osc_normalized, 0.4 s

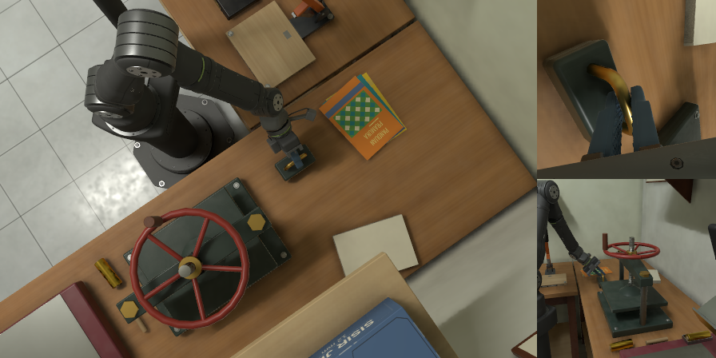R 94 505 36, 50 49 -71, 51 49 70, 12. Camera 253 457 1328, -7 -2 -100, -18 98 0

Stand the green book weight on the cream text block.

[-0.003, -0.005, 0.199, 0.000, 0.000, 0.000, 1.00]
